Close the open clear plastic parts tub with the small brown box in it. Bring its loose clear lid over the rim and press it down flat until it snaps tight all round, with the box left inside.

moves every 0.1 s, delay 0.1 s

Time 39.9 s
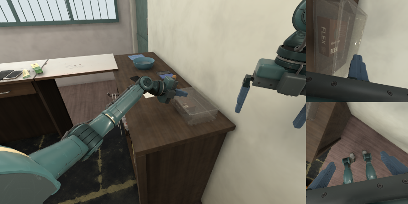C535 R569561320500600500589500455110e608520257 L541595402587541529539409513000e452585324

L520511506498500507500
L512509504499500504500
hold
hold
hold
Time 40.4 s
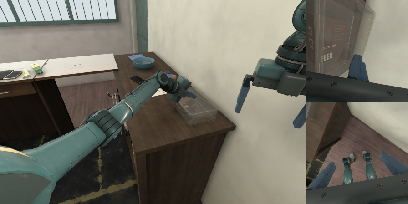C535 R569561319500600500589500455110e608520257 L550600405580553527551415517000e465577327

L500501500
L500504500
L500505500
L500504500
L501504500
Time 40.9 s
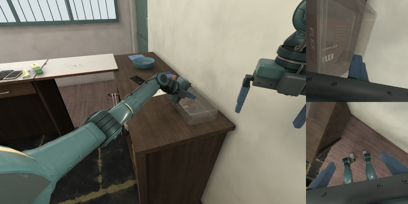C535 R569561320500600500589500455110e608520257 L550601405580553527550415517000e465578327

L502503500
L502503501
L502503501
L502503500
hold
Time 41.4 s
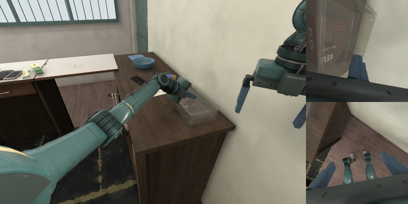C535 R569561320500600500589500455110e608520258 L551601405581553527550415517000e466577327

hold
hold
L500505500
L500508500
L500511500
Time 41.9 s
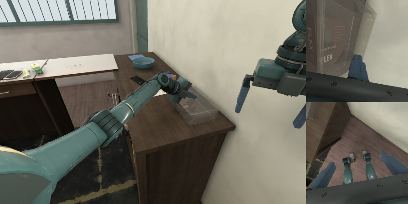C535 R569561320500600500589500455110e608520258 L551601405581553527550415516000e466577327

L500514500
L500517500
L500519500
L500522500
L500525500
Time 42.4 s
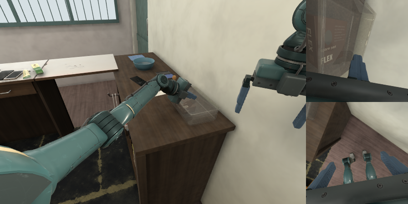C535 R569561320500600500589500455110e608520258 L551601406582551528548414515000e467578327

L500528500
L500531500
L500532499
hold
hold
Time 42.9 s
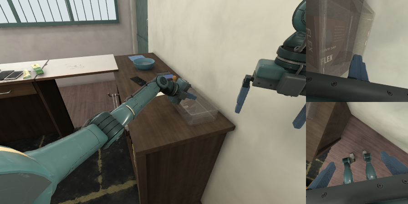C535 R569561320500600500589500455110e609520259 L551601406583548528546412514000e467579328

L498525498
L497517497
L496506497
L496494497497500504540
L496479498498500503540
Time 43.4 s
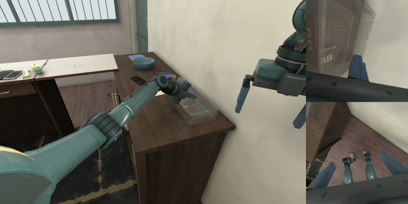C535 R569561320500600500589500455110e608520258 L550600405582551528548414516000e465579327

L495467499500500501540
L488464497500500500540
L481466494500500500540
L475470492500500500540
L473476491500501500540
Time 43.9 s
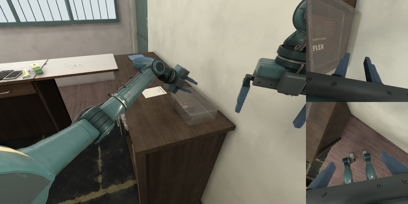C535 R569561319500600500589500455110e608520257 L545585403580553527550415517040e458576329

L477482493499501500540
L484489495499500500540
L492496497500500500540
L497499499500500500534
hold
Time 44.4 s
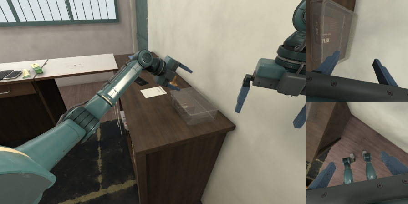C535 R569561320500600500589500455110e608520257 L534576399580553527550415517086e449576329

hold
hold
hold
L501500500
L502500500
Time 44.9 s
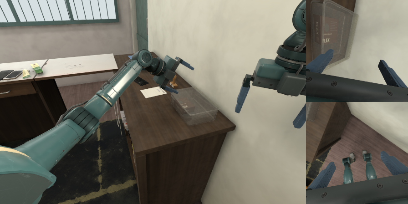C535 R569561319500600500589500455110e608520257 L534576399580553527550415517110e448576329

hold
hold
hold
hold
hold
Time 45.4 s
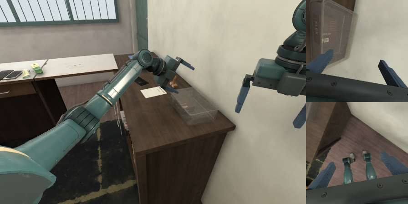C535 R569561319500600500589500455110e608520257 L535576399580553527550415517110e449576329

hold
hold
hold
hold
hold
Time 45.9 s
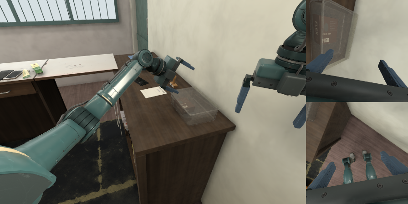C535 R569561319500600500589500455110e608520257 L535576399580553527550415517110e449576329

hold
hold
hold
hold
hold
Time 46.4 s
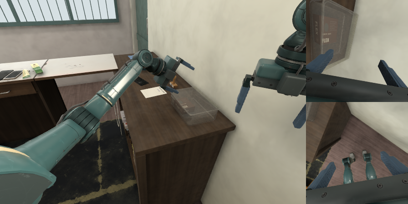C535 R569561319500600500589500455110e608520257 L535576399580553527550415517110e449576329

done
